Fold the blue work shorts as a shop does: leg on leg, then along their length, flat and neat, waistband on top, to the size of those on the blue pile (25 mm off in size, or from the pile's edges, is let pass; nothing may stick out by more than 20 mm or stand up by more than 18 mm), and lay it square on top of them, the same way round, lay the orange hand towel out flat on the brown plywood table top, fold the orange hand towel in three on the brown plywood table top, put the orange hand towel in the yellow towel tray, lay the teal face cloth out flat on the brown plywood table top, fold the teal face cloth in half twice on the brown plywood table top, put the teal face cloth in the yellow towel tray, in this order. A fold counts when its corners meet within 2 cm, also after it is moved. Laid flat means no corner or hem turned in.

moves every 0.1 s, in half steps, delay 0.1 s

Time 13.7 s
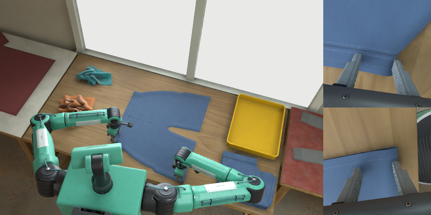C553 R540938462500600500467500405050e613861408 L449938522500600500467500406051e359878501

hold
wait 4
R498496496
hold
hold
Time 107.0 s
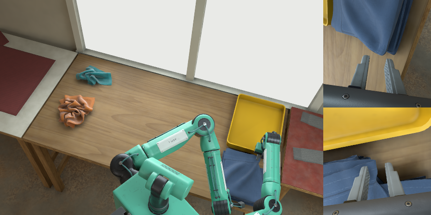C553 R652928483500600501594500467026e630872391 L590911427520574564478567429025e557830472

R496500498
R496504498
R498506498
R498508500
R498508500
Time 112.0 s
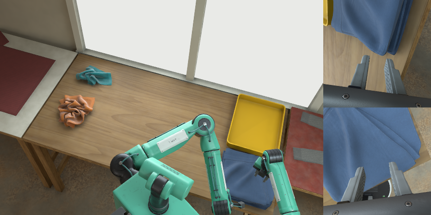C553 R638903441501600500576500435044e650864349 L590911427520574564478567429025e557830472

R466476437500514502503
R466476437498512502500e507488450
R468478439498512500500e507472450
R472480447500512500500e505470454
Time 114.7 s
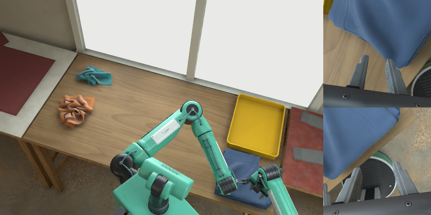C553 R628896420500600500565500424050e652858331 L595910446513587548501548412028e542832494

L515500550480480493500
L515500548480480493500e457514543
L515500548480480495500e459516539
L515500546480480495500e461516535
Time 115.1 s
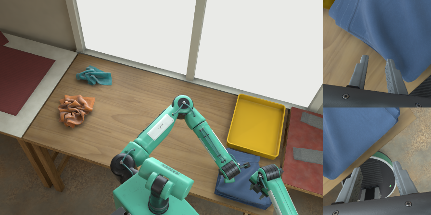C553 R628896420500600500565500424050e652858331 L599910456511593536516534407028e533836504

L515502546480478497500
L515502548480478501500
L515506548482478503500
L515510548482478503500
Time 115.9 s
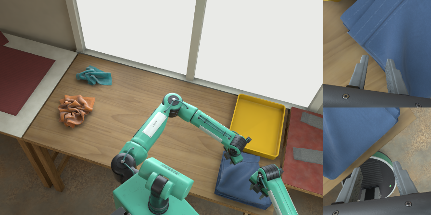C553 R628896420500600500565500424050e652858331 L607915476502599511547508412028e523846512

L513524526482478503500
L511528518484480500500e502522500
R498498500e500502502 L506532512490488500500e504522498
Re500496504 L502536508
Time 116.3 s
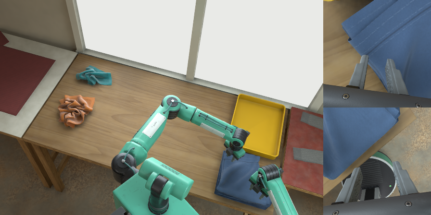C553 R628896420500600500565500424050e652859331 L609921480500600500558500419028e523851512

L502530502
L500520500
L498508500
hold
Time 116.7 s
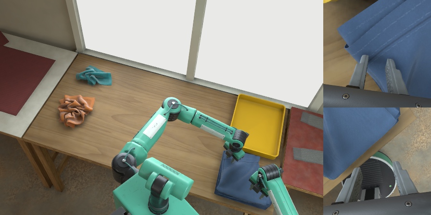C553 R628896420500600500565500424050e652858331 L610926481500600499558499419028e523854512

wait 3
L498500500
hold
L498502500
hold
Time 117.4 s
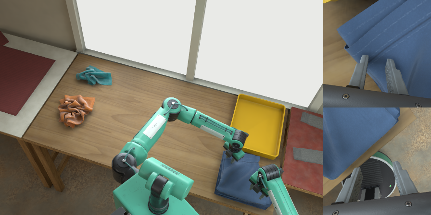C553 R628896420500600500565500424050e652858331 L610926481500600500558500419028e523854512

L498502498
hold
L498500500
L498500500
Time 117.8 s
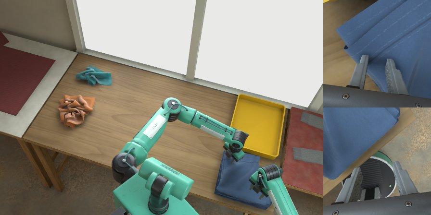C553 R628896420500600500565500424050e652858331 L610927481500600500558500419028e523854512

L498502500
hold
hold
hold
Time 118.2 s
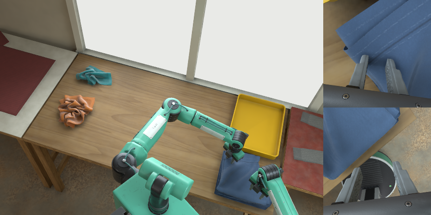C553 R628896420500600500565500424050e652858331 L610927481500600500558500419028e523855512

hold
L496500502
L494502504
L494502506
L494500506
L494500506
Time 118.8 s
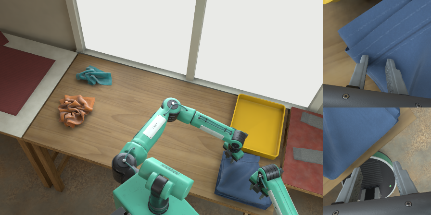C553 R628896420500600500565500424050e652858331 L609928482500600500558500419028e523855512

L494502504
L494502506
L494502506
L494500506
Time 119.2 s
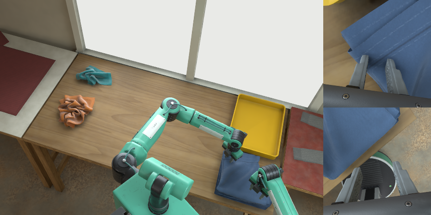C553 R628896420500600500565500424050e652858331 L608929483500600500558499419028e522855513

L494500504
L496502502
hold
hold
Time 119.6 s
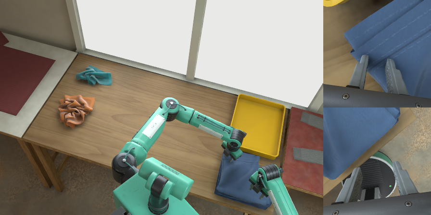C553 R628896420500600500565500424050e652858331 L608929484500600500558499419028e521856513

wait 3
L498500500
L496502500
L496504500
L496502502
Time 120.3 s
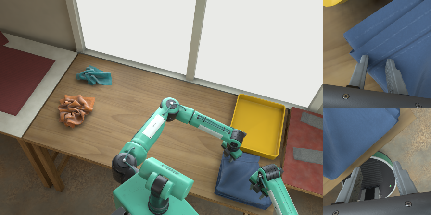C553 R628896420500600500565500424050e652858331 L608930484500600500558499419028e521856513

L496502504
L496500506
L496500506
L496498508
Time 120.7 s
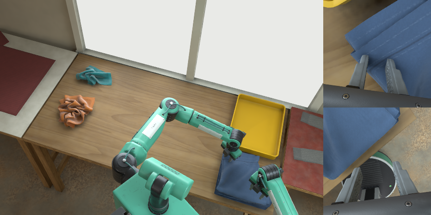C553 R628896420500600500565500424050e652858331 L608930485500600500558499419029e520856513

L496498508
L496498508
L496498508
hold
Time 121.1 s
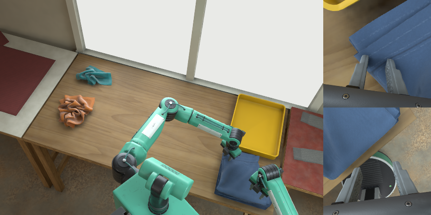C553 R628896420500600500565500424050e652858331 L607930487500600500558499419028e520856514

L498498502
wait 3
L498500500
hold
L498502500
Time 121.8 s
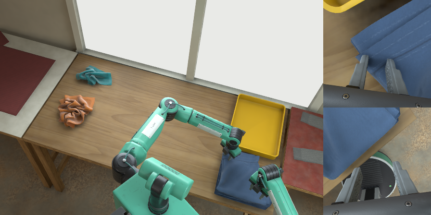C553 R628896420500600500565500424050e652858331 L607931487500600500558499419028e520857514

L498504500
hold
L498500504
L498500506
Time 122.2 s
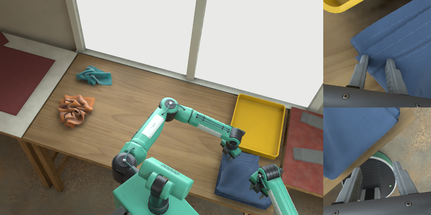C553 R628896420500600500565500424050e652858331 L607931487500600500558499419029e520857514

L500500508
L500500510
L500500508
L498500506
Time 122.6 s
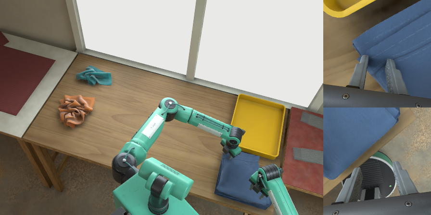C553 R628896420500600500565500424050e652858331 L608931489500600499558499419029e519857514

L498498504
hold
hold
hold
L498492500
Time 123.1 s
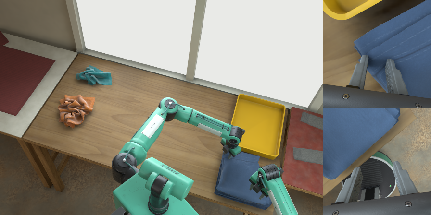C553 R628896420500600500565500424050e652858331 L608931490500600499558499419029e519857514

L498484500
L498468500
L498456500500500500503
L496448500e498472502
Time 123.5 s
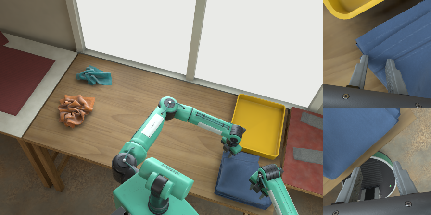C553 R628896420500600500565500424050e652858331 L608925490500600500558499419032e519854514

L492446500500498500503e494468504
L484446500
L476450501500496500503
L466452505
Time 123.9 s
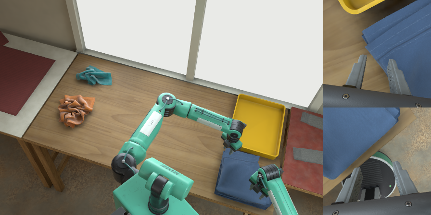C553 R628896420500600500565500424050e652858331 L605915490500600500560500420038e516848516

L456454507500496500500
L446458506
L440460508500498500505
L430462510500496500500
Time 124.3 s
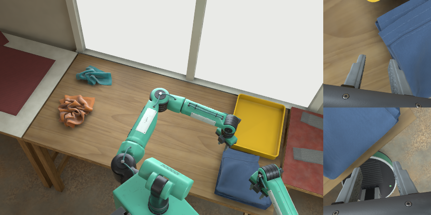C553 R628896420500600500565500424050e652858331 L594905492501600500561499421043e506844520

L420466510500496502503e433482522
L412468513e427480520
L406472513500498500500e418488518
L396480513500496500500e404492517
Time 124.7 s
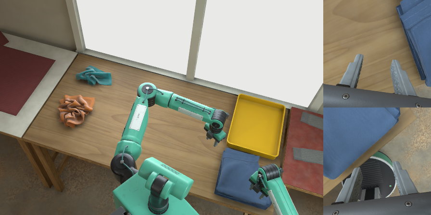C553 R628896420500600500565500424050e652858331 L577899494501600500563500422046e488840525

L392484515500496502504
L402488515
L422492510500498500500
L446496506
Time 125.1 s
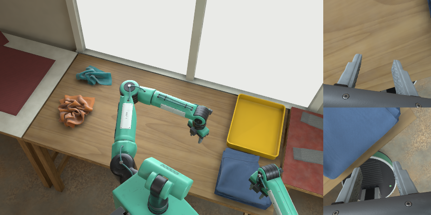C553 R628896420500600500565500424050e652858331 L556897497501600500565500424050e468840527

L466498503
L484498500500500502500
hold
hold
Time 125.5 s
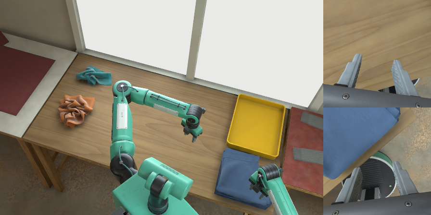C553 R628896420500600500565500424050e652858331 L552897497500600500565500424050e464840526

hold
hold
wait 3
B500500503
B500500513
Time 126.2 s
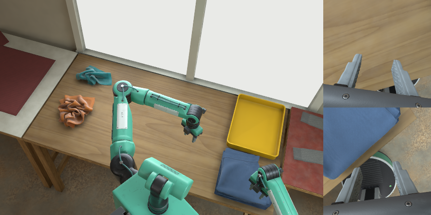C553 R628896421500600500565500424050e652858332 L552897497500600500565500424050e463840526

B500500528
L498500500 B500500543
B500500555
B500500564
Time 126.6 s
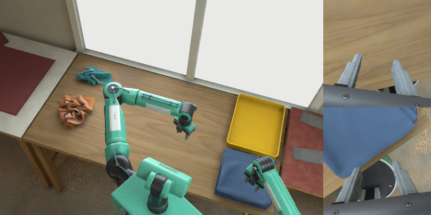C553 R621896435500600500573500432050e655858350 L537897503500600500574500432050e445840521

B500500571
B500500573
B500500573
B500500570
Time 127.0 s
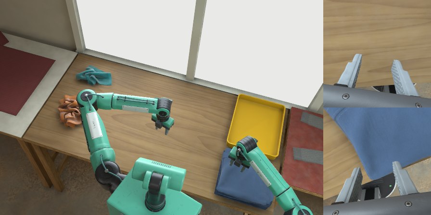C553 R604896460500600500586500449050e655858383 L507897508500600500586500449050e414840507

B500500564
B500500554
B500500541
B500500527
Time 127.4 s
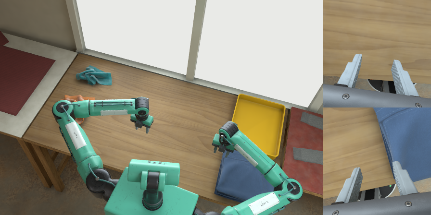C553 R587896476500600500593500464050e651858409 L484897508500600500593500464050e393840491

B500500512
hold
hold
R502498496500502500500 B500500500
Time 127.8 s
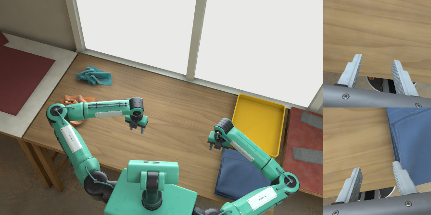C553 R585896478500600500594500466050e650858412 L481897507500600500594500466050e390840489

R504498494500506500500
R508500492500514500500
R512502488500520500500
R518504483500528500500
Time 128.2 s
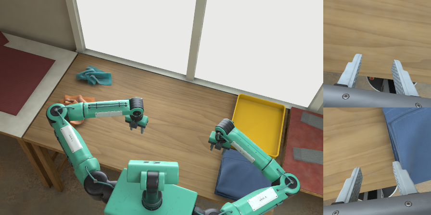C553 R587897477500600500590500457050e651858410 L481897507500600500594500466050e390840489

R519506481500534500500
R519508479500536500500
R517510479500536500500
R517512477500536500500
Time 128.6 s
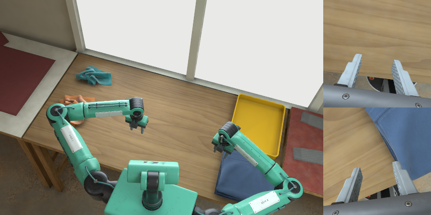C553 R591899473500600500576500436050e653859405 L481897507500600500594500466050e390840489

R517514477500536500500
R517514477500536498500
R515516478500536498500
R513518478500536500500
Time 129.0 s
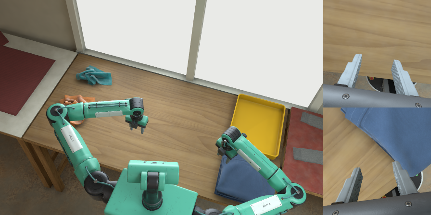C553 R595902469500600500556500417050e656860399 L481897507500600500594500466050e390840489

R513518478500536500500
R513518478500536500500
R511520478500536500500
R509522478500536500500
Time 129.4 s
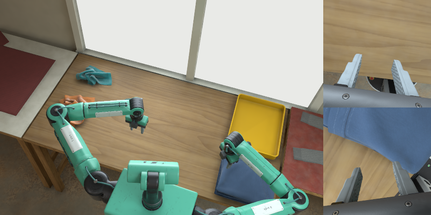C553 R598907464500600500532500405050e658862393 L481897507500600500594500466050e390840489

R509522478500536500500
R507522478500534500500
R507522478500534498500
R505524478500536498500
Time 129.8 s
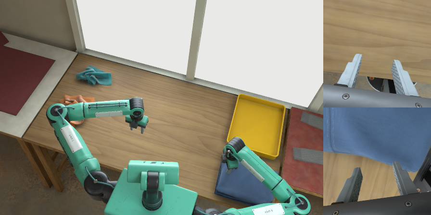C553 R600912460500600500507500400050e659864388 L481897507500600500594500466050e390840489

R505526478500536500500
R505530476500536500500
R503532476500536500500e503504480
R501530478500530500500
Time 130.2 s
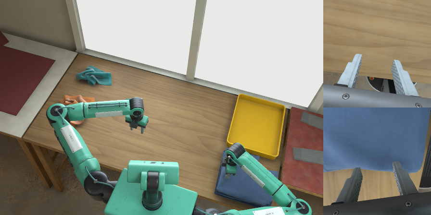C553 R601918455500600500480500402050e660866383 L481897507500600500594500466050e390840489

R500522484500524500500
R500514488500516500500
R500508492500510500500
R500504496
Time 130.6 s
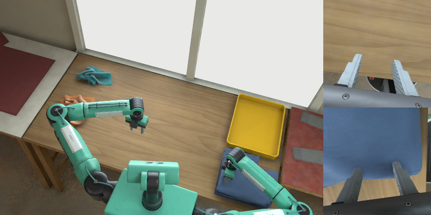C553 R601922453500600500467500406050e660866380 L481897507500600500594500466050e390840489

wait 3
R498498498
R498500498
R498504498
R498508500
